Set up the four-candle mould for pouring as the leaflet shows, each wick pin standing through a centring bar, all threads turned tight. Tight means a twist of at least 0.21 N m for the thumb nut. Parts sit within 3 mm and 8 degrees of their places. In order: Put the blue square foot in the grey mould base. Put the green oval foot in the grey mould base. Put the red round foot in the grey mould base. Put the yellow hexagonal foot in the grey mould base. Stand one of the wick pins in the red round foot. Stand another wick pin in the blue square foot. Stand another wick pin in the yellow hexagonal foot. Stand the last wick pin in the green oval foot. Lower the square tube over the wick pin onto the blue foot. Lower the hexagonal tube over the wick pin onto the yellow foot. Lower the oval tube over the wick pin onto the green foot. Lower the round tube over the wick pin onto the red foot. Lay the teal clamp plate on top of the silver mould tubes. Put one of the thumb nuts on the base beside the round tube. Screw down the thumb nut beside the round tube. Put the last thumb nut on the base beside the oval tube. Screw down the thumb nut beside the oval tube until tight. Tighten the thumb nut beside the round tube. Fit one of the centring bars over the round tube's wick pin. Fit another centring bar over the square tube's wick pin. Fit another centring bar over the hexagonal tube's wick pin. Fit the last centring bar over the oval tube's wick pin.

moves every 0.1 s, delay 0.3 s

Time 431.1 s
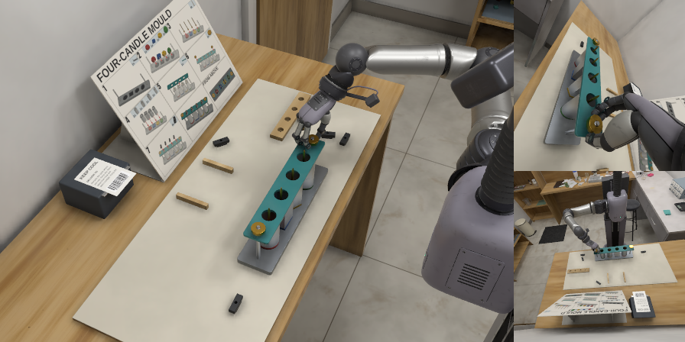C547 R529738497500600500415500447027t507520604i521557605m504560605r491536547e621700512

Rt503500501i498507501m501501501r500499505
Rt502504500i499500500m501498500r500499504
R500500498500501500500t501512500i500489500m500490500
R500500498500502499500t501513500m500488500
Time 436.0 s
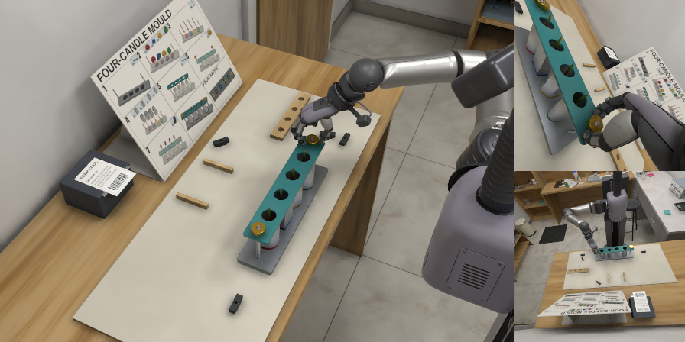C547 R529739497500600500400500505028t513520604i519559605m506563604r492534552e626700511

R493475486500486500500t500499500i500501500
R489481477500477500500
R484487468500468500500t500502500
R481491460500460500500
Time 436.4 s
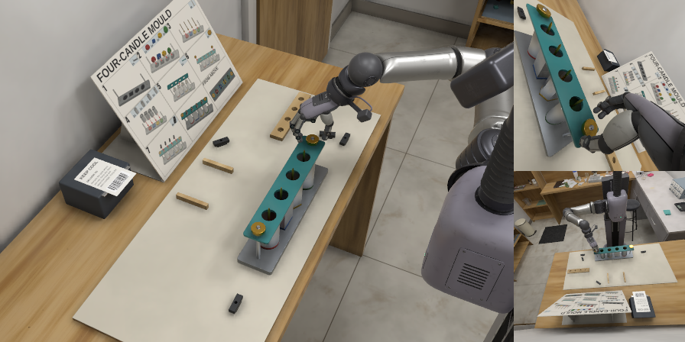C547 R528734496500600500400500500042t512511605i520566606m506566605r491534556e625700511

R479493455500455500500
R478493452500452500500
R478493452500452500500e445493499
R477494451500451500500
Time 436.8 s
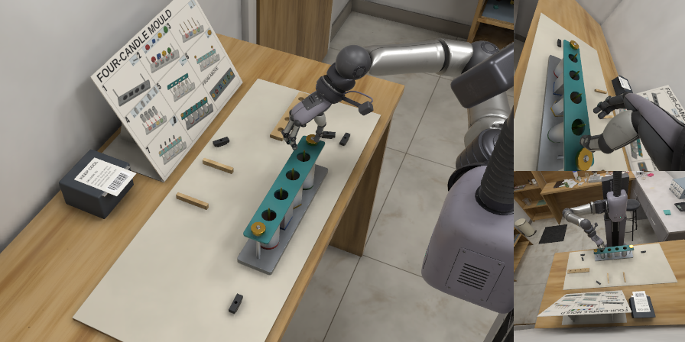C547 R522729483500600500410500456040t512513605i520566606m506566605r491534556e613695513

R477495451499451500500
R477497451499451500500
R478498451499451501500e431500477
R478499451500451501500e431502470
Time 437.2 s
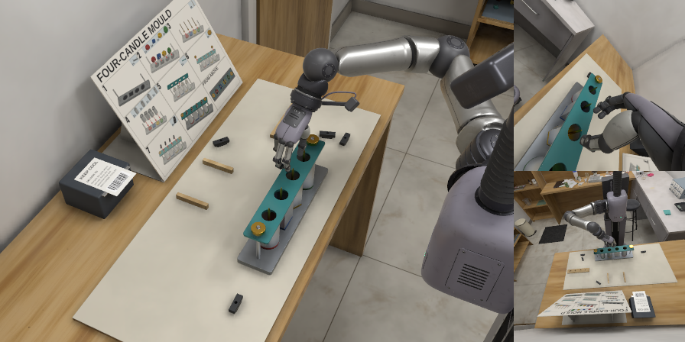C547 R515727469500600501443501418040t512513605i520566606m506566605r491534556e599693512

R478499451500451501500e431503462
R479500453500453500500
R480500455500455500500
R483501460500461500500
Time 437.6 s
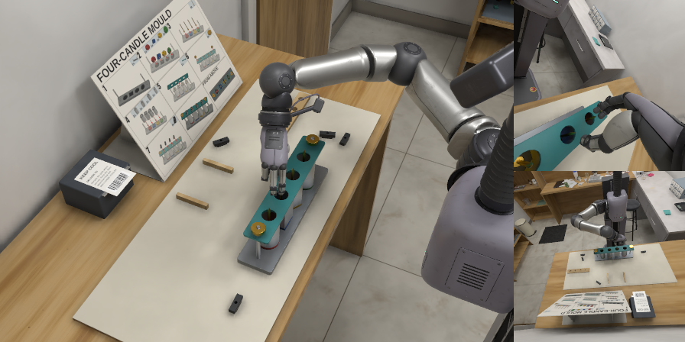C547 R507726453500600500498500400040t512513605i520566606m506566605r491534556e575692506

R486503466500468501500
R490509476500477501500
R494516486500486501500
R498517493500493500500
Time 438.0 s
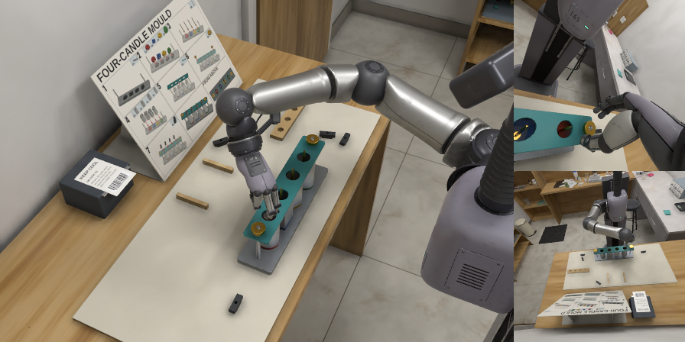C547 R500727437501600500551499414040t512513605i520566606m506566605r491534556e551692486

R500512497
hold
hold
hold
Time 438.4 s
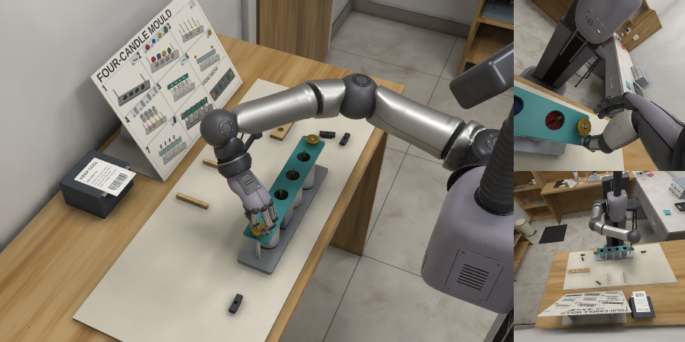C547 R498732433500600499562499422040t512513605i520566606m506566605r491534556e547694481

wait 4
R501499499
hold
hold
hold
R501505500e501506501
R501511500e502508502
R501515500e501510502
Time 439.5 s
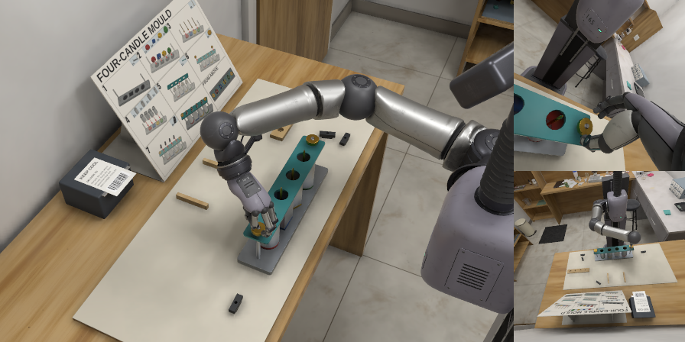C547 R498732433500600499562499422040t512513605i520566606m506566605r491534556e547695481

R501514500e499508501
R501510500
hold
R500501499
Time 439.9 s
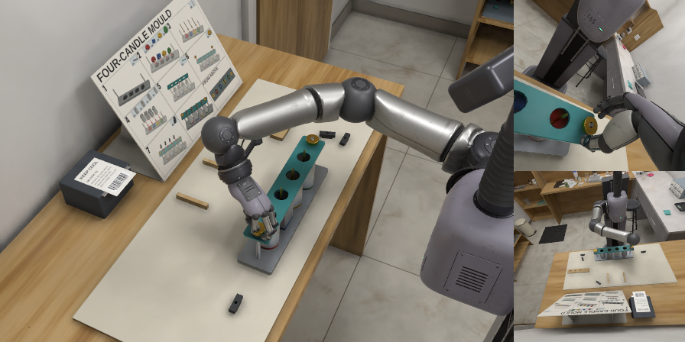C547 R499736433500600499562499422040t512513605i520566606m506566605r491534556e547697481

hold
hold
R501499499501501500500t500505500i500495500m500496500
R501499499500502500500t500512500i500487500m500488500
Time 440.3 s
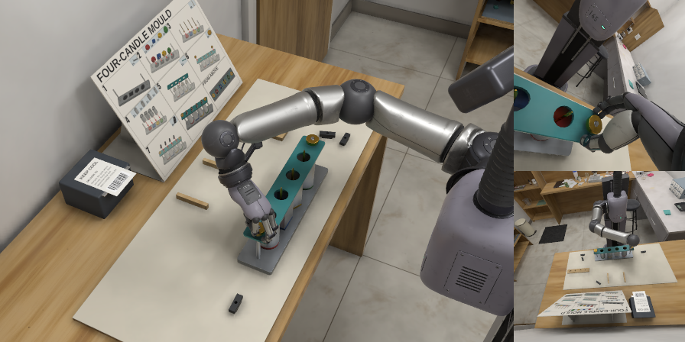C547 R498738433500600499562499422040t512513605i520566606m506566605r491534556e547698482

R501499499500503500500t500512500i500487500m500488500
R501500499500503500500t500512500i500493500m500489500
R501500499500503501500t501506498i499496498m500497498
Rt502519494i498491497m499492496r500500498
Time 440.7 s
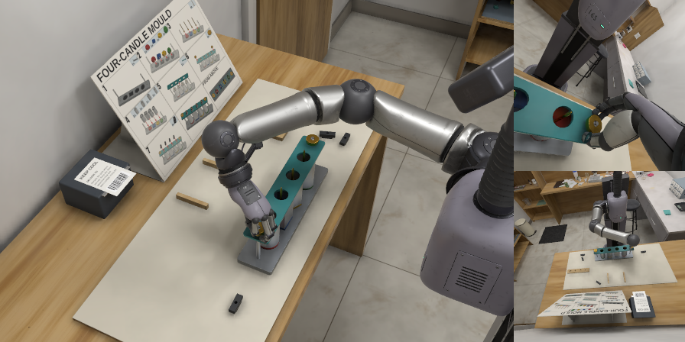C547 R499738433500600500561499420025t512520605i520556606m506558606r491534556e548698482

R500500499500503500500t504530487i498486494m499487493
R500499499500503500500t504533486i498484494m499485493r500500497
R500499498500503500500i497483494m499484493
R501499498500504500500r500500498
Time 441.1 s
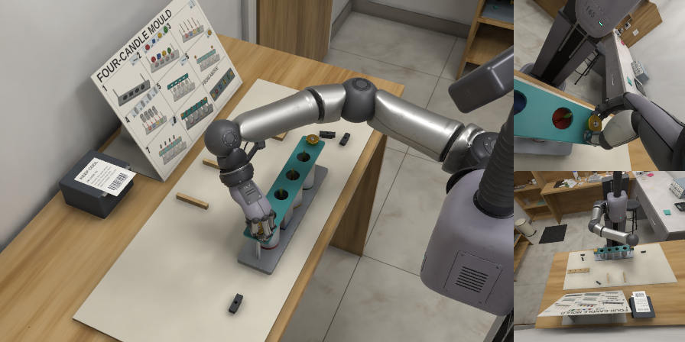C547 R499738433500600500558500419022t512521605i520555605m505557605r491534555e548698483

R501499498500509500500r500500498
R500499498500516500500t505532486r500500498
R500499498500521500500
R500499498500523500500m501485494r500500498
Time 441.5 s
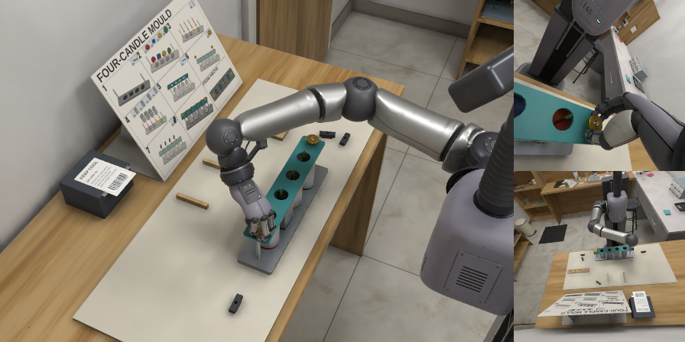C547 R499738433500600500555500416021t512522605i520555605m504556605r492534552e549698484

R500499498500523500500
R500499498500523500500e513500515
R500499498500523500500r500501498
R500499498500521500500
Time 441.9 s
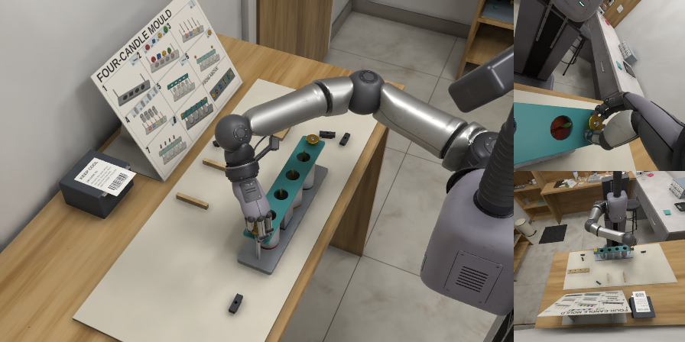C547 R499738433500600500534500406021t512522605i520555605m504556605r492534550e552697488

R500499498500515500500
hold
Ri497483494r500501499
hold
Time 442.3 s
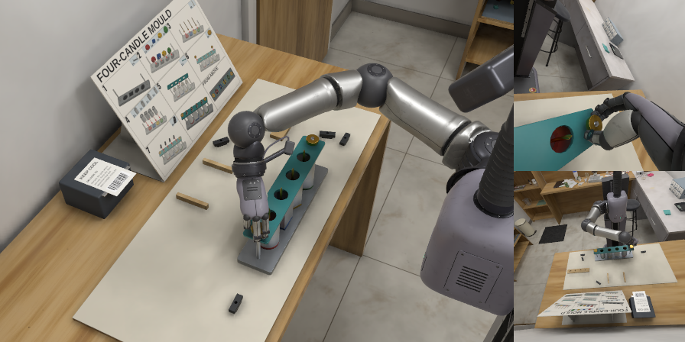C547 R499738433500600500508500400021t511522605i520555605m505556605r492535548e557697493

hold
R500499498500510500500
R500499498500520500500
R500499498500528500500
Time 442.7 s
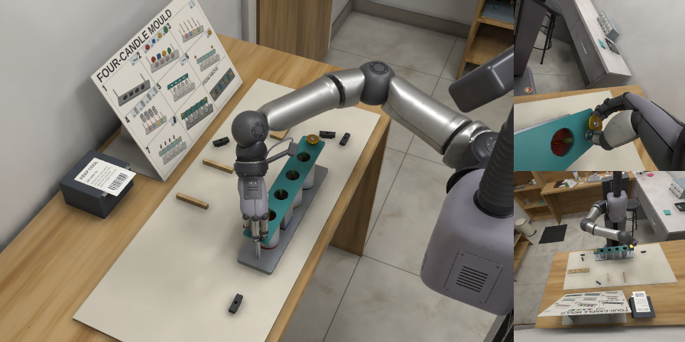C547 R499738433500600500504500400021t511522605i520555605m505556605r491536547e558696494

R500499498500530500500e517489512
R500499498500530500500
R500499498500529500500
R500499499500520500500
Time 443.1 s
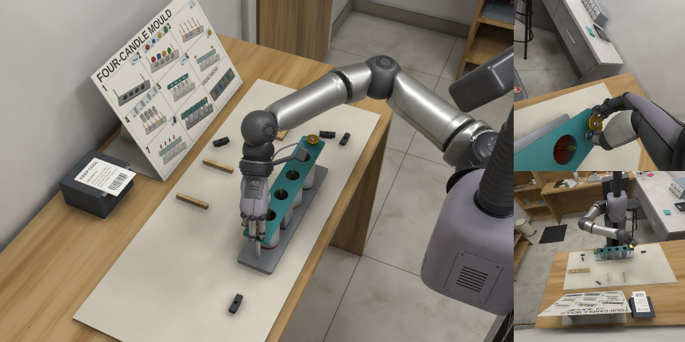C547 R499738433500600500482500402021t511522605i520555605m505556605r491536547e561694496

R500499499500511500500
hold
hold
Rt509532486m500484493
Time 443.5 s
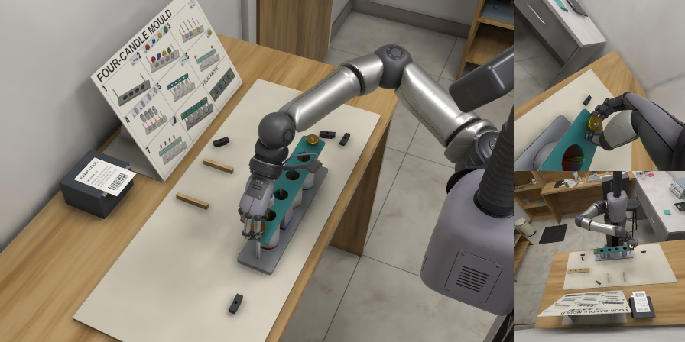C547 R499738433500600499453500412021t510522604i520555605m505556605r491536547e566689499

R499499499501501500500
R500499499501505500500
R500499499500510500500
R500499499500513500500e505494502
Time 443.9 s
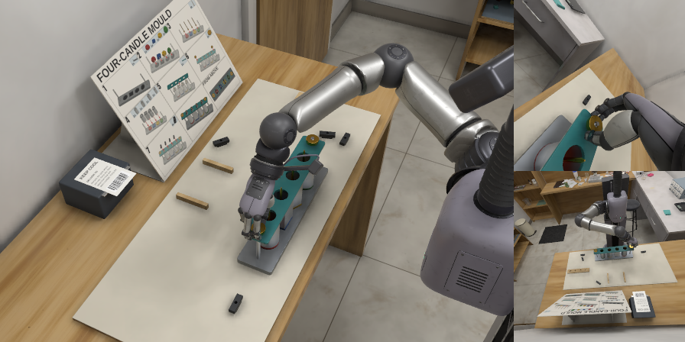C547 R499738433500600499452500412021t510522604i520555605m505556605r491536547e566689499

R500499499500514500500
R500499498500514500500
R500499498500515500500
R500499499500515500500
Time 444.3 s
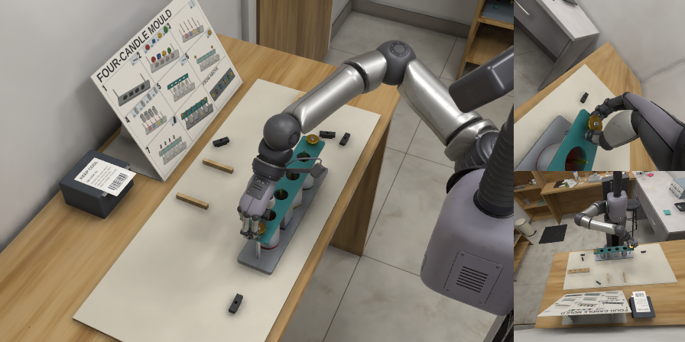C547 R499738433500600500443500418021t511522605i520555605m506556605r491536547e567687500

R501499499501515500500
R501499499501514500500
R500499499500514500500
R500499499500510500500
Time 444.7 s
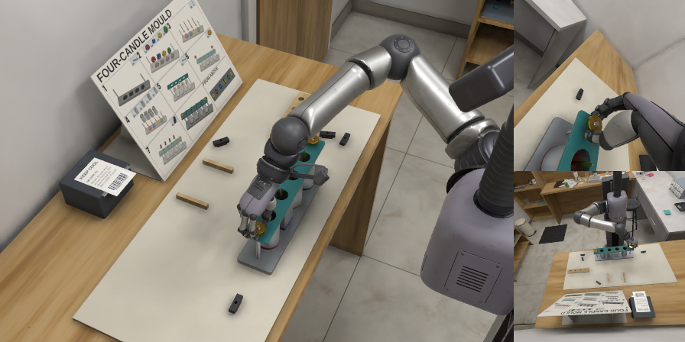C547 R499738433500600499430500429021t511522605i520555605m506556605r491536547e569684499

hold
hold
hold
hold
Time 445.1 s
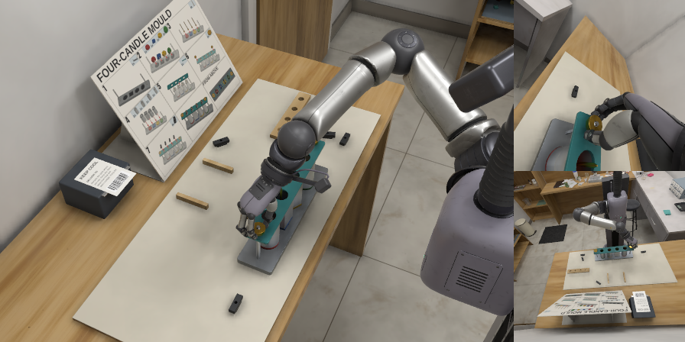C547 R499738433500600500420500440021t511522605i520555605m506556605r491536547e570679498

R500499499500506500500
R500499499500512500500e501493497
R500499499500516500500
R500499499500517500500
R500499499500517500500
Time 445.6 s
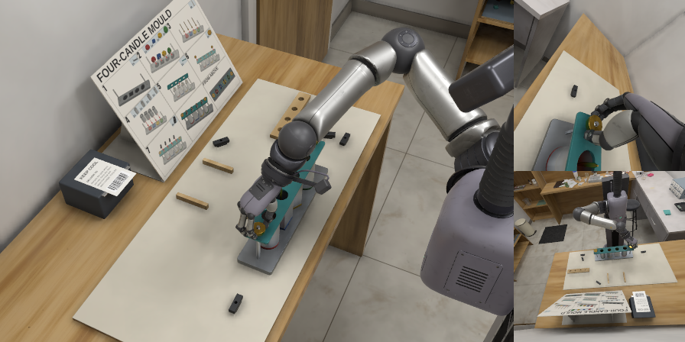C547 R499738433500600500418500443021t511522605i520555605m506556605r491536547e570679498

R500499499500517500500t509533486
R500499499501512500500
hold
hold
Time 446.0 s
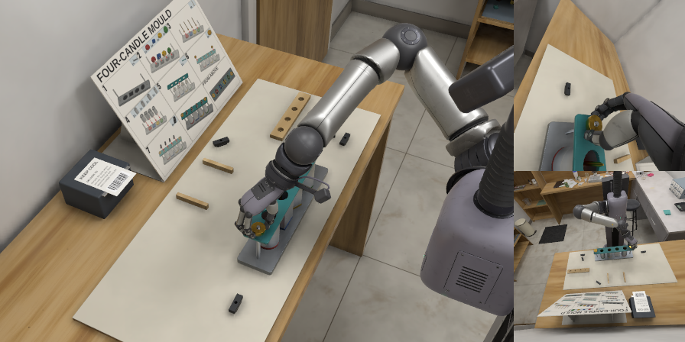C547 R499738433500600500408500460021t511522605i520555605m506556605r491536547e570675496

R501499499500501500500
hold
hold
R500499499500506500500
R500499499500511500500
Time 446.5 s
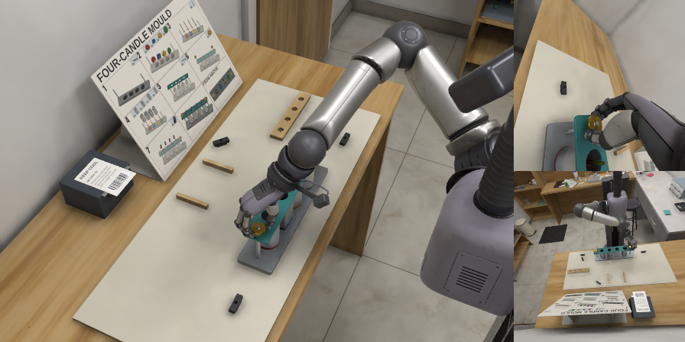C547 R498738433500600500406500467021t512522605i520555605m506556605r491536547e569673494

R500499498500515500500e496495494
R500499498500516500500
R500499499500516500500
R500499499500515500500
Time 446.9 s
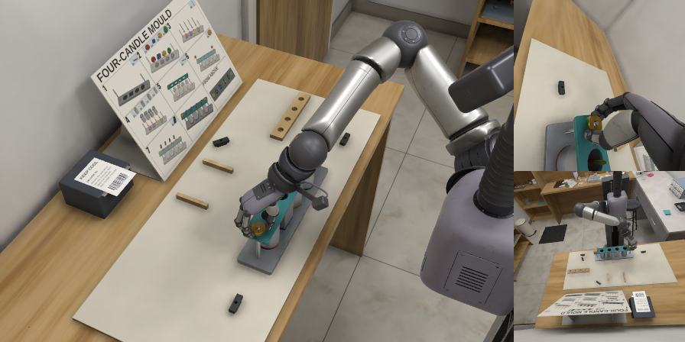C547 R498738433500600500403500476021t512522605i520555605m506556605r491536547e569672493

R500499499501511500500
hold
hold
R501499499500501500500
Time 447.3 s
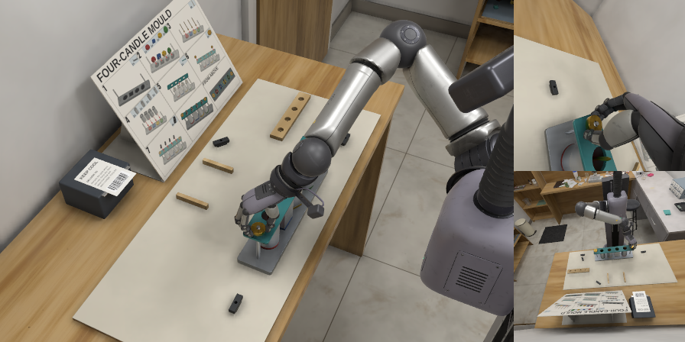C547 R498738433500600500400500492021t512522605i520555605m506556605r491536547e567670491

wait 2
R500499499500497500500t506525491i498487496m499487495
R500499499500495500500t502509498i499496499m499496499
Rt500499500i500501500m500501500
R501499499500498500500t500498500i500502500m501502500
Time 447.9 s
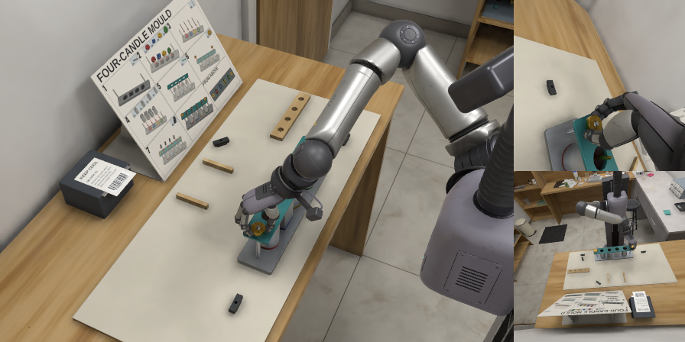C547 R498738433500600500400500495021t512522605i520555605m506556605r491536547e567670490

Rt500497500i500503500m501503500
Rt500497500i500504500m500504500
Rt501494499i500508499m500508499r500499504
Rt501496500i500505500m499506500r500498505
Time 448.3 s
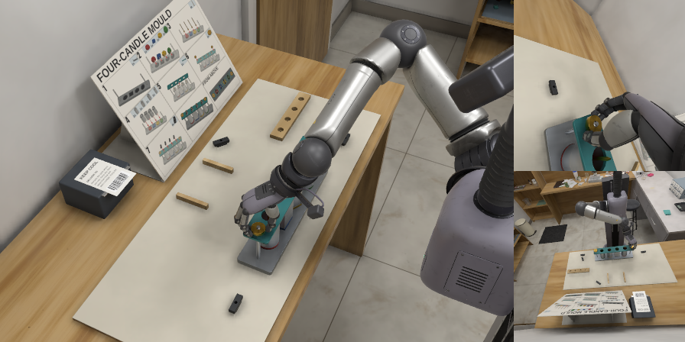C547 R498738433500600500400500491026t512519605i520557606m506558606r491536547e567670491

Rm499502500r500498507
Rt500506500i500495500m499495500r500499506
R499500499500501500500t500514500i500487500m500487500
R499500499500502500500i500487500m500487500
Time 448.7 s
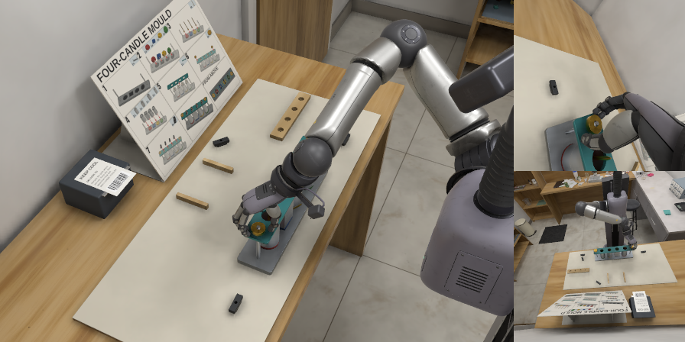C547 R499738433500600500400500490038t513514604i520564605m506566605r492534551e567670491

Rt500504500i500498500m500496500
R500500499500503500500t501513496i498497498m500497497r500500499
Rt503525491i498491496m500492495r500500497
R500500499500503500500t504532486i498486495m499487494
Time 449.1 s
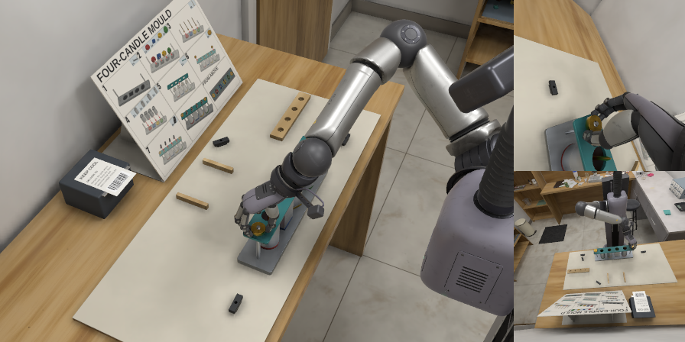C547 R498738433500600500400500491024t512520605i521556606m505557606r492534556e567670491

R499499499501503500500t504530487i498486495m499487494
R499499499501504500500t504531486i497483494m500484493r500500498
R498499499500508500500r500500498
R499499500500512500500m500484494r500500498e495498495
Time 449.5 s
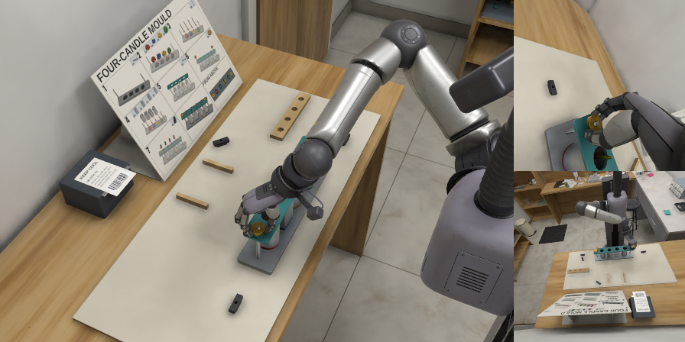C547 R499738433500600500400500494022t512523604i520556605m505558605r492534553e567670491

R499499500500515500500
R499499500500516500500t507532486r500500498
R499499500500517500500
R499499500500517500500
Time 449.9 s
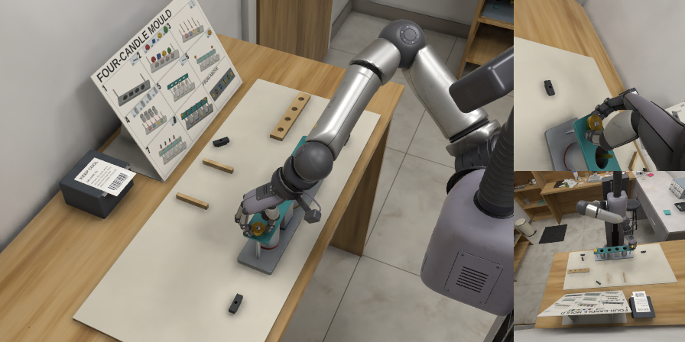C547 R499738433500600500400500502021t510522604i520555605m506557605r492534551e566669489

R499499500501517500500t510532486r500501498
R499499500501517500500
R499499501500518500500
R499499501500518500500e492498489
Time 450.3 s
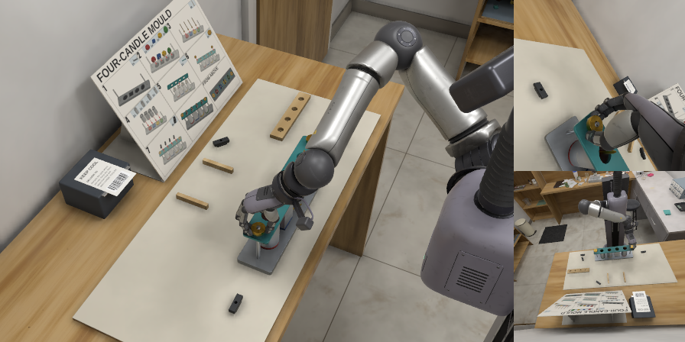C547 R498738433500600500403500523021t509522604i520555605m506557605r492534549e563667485

R500499500500518500500t510532486m499484493r500501499
R500499500501516500500
R500499500500511500500
R500499500500506500500
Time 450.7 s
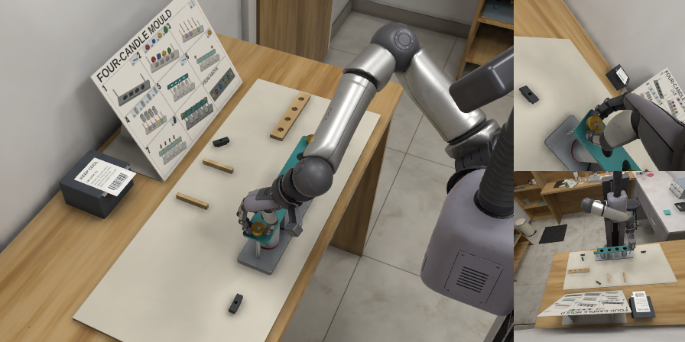C547 R498738433500600500409500542021t509522604i520555605m506557605r492535548e560666480

Rt511533485r500501500
hold
hold
R500499500500498500500t506518495i499492498m499492497
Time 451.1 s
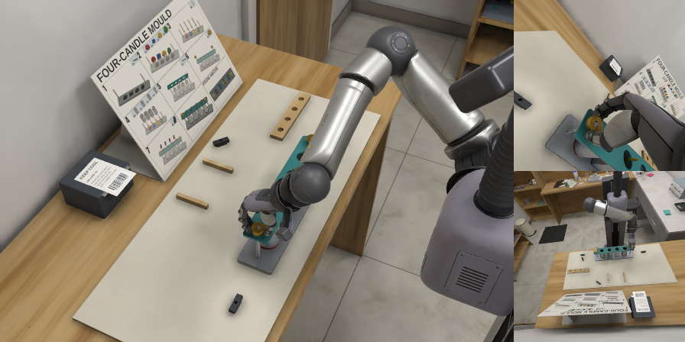C547 R498738433500600500415500553021t510522604i520555605m505557605r492536547e559665478

R500499500500495500500t499500500i500499500m500499500r500499500
Rt499499500i500501500m500501500
Rt500498500i499503500m500503500
Rt500497500i500504500m500504500
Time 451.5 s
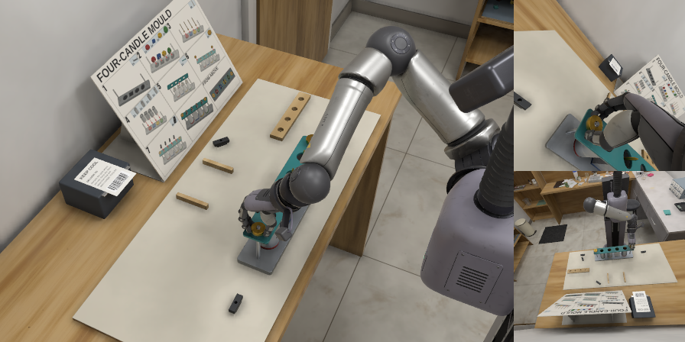C547 R498738433500600500415500552022t510522604i521555605m505557605r492536547e559665479

Rt501493500i500508500m500507500r500499502
Rt502494500i500506500m500504500r500499504
Rt502497500r500500505
Rt502500500r500499505
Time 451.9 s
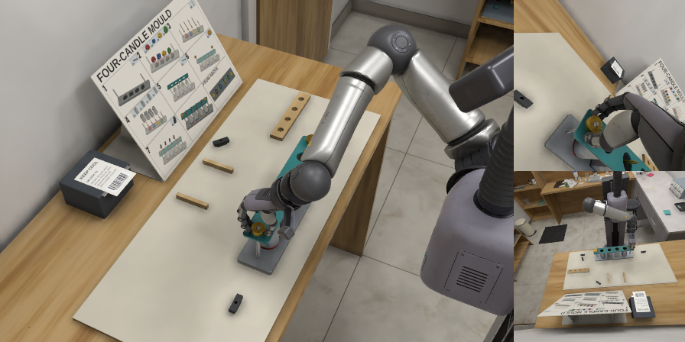C547 R498738433500600500413500549028t510519605i520558605m505560605r492536547e559665479

Rt501507500i499495500m500495500r500499505
Rt501514500i499488500m500488500
R500500500500502500500i500488500m500488500
Rt501503499i500499499m500499499
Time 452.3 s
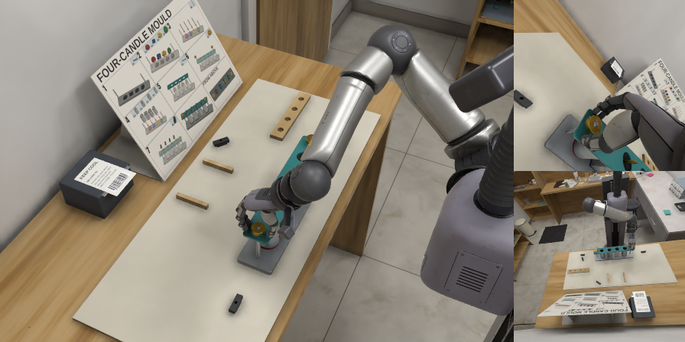C547 R498738433500600500413500549038t512514605i520564605m505564605r492535552e559665479

R500500500501503500500t502514495i499496498m500496497r500500499
R501500499501503500500t503527489i498491496m499491494r500500497
R500499500500503500500t504531487i498487496m499487494
R500499500500503500500
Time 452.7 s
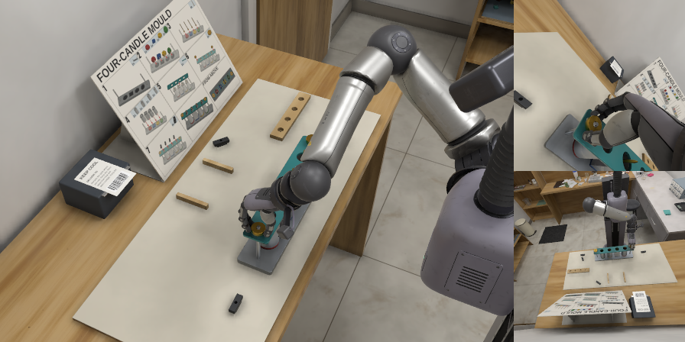C547 R498738433500600500414500551025t512520606i521556606m505557606r492534555e559665479

R499499501500504500500t505530487i498485495m500485494r500500498
R499499501500508500500r500500498
R499499501500513501500r500500498e494501492
R499499500500516501500
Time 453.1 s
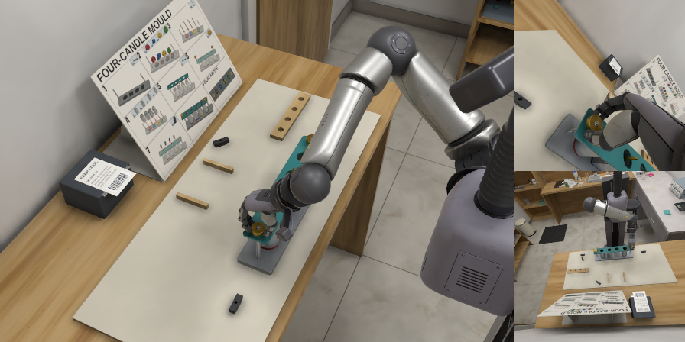C547 R498738433500600500415500553022t511523604i520557605m504557604r492534552e559665478

R500499500500517500500r500500498
R500499501500517500500
R500499501500517500500t510531487r500501498
R500499501501517500500
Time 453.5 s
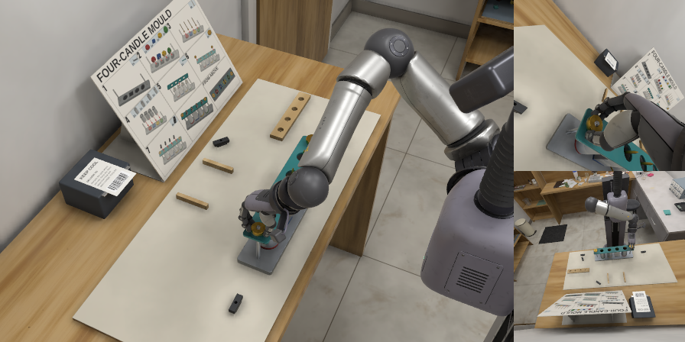C547 R498738433500600500422500563022t509522604i521556605m505557605r492534550e557665476

R501499501501517500500
R501499501500517500500e493503489
R501499501500518500500t510531487m499484494r500501499
R501499501500518500500
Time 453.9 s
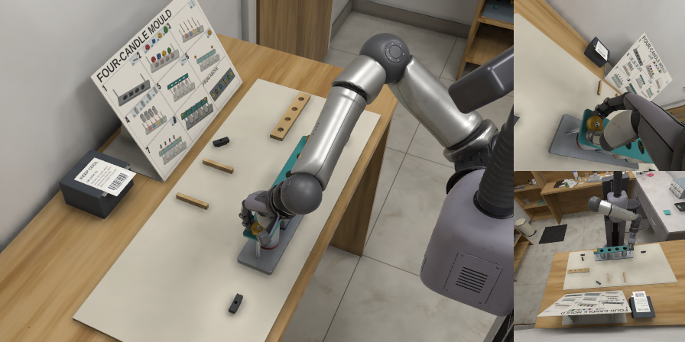C547 R498738433500600500436500577021t509522604i521555605m506558605r492534548e555665471

R502499501500517500500
R502499501500512500500
hold
Rt512531487m498483493r500501500
